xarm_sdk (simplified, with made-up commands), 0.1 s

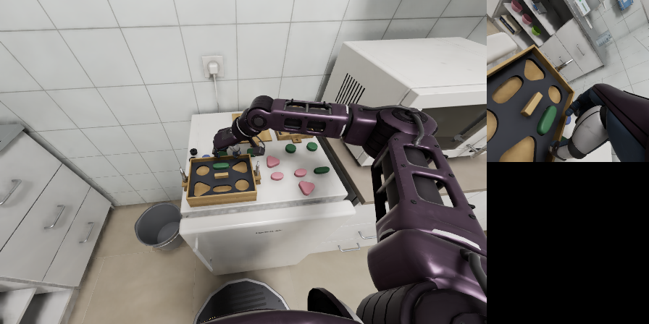R 509 -24 99, 22 -3 -98, 16 99 0, 27, tips 13 11 105, 12 66 106, 5 37 62, -9 34 55, -18 33 49. Base. Camera 128 -14 515, 63 -11 -77, -17 -99 0
arm.set_servo_cartesian([508.5, -24.2, 99.0, 179.9, 12.7, 170.9])
arm.set_gripper_position(289)
arm.move_thumb(12.8, 11.4, 104.6)
arm.move_index(12.3, 66.0, 105.7)
arm.move_middle(5.1, 36.8, 61.7)
arm.move_ring(-8.5, 33.7, 54.8)
arm.move_little(-17.8, 33.0, 49.4)
base.move(0.0, 0.0, 0.0)

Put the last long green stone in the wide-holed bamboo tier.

arm.set_servo_cartesian([500.7, -74.7, 117.9, 179.9, 8.8, 160.0])
arm.set_gripper_position(253)
arm.move_thumb(12.9, 13.7, 104.5)
arm.move_index(12.3, 62.9, 105.7)
arm.move_middle(5.1, 36.9, 62.3)
arm.move_ring(-8.7, 33.9, 55.4)
arm.move_little(-17.6, 33.0, 49.9)
